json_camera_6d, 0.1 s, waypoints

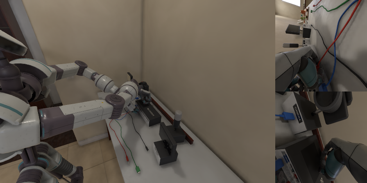R 102 123 1201, 31 95 -3, 78 -24 58, 0, tips 24 51 131, 29 68 132, 9 56 78. L 2 187 1213, 62 40 67, -44 -53 73, 0, tips 26 -47 133, 29 -64 134, 9 -54 84. Base. Camera 805, -1 -86 -51
{"right": {"position": [0.102, 0.123, 1.201], "rotation": [-0.543, 0.198, 0.816, 0.781, -0.239, 0.577], "gripper": 0.000, "thumb": [0.024, 0.051, 0.131], "index": [0.029, 0.068, 0.132], "middle": [0.009, 0.056, 0.078]}, "left": {"position": [0.002, 0.187, 1.213], "rotation": [-0.650, 0.745, 0.151, -0.440, -0.530, 0.725], "gripper": 0.000, "thumb": [0.026, -0.047, 0.133], "index": [0.029, -0.064, 0.134], "middle": [0.009, -0.054, 0.084]}, "base": [0.000, 0.000, 0.000]}

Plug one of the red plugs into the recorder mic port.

{"right": {"position": [0.099, 0.129, 1.203], "rotation": [-0.553, 0.205, 0.808, 0.773, -0.234, 0.589], "gripper": 0.000, "thumb": [0.024, 0.048, 0.131], "index": [0.028, 0.072, 0.135], "middle": [0.009, 0.056, 0.081]}, "left": {"position": [0.003, 0.187, 1.213], "rotation": [-0.647, 0.748, 0.151, -0.442, -0.528, 0.725], "gripper": 0.006, "thumb": [0.024, -0.040, 0.134], "index": [0.027, -0.076, 0.135], "middle": [0.009, -0.055, 0.092]}, "base": [0.000, 0.000, -0.001]}
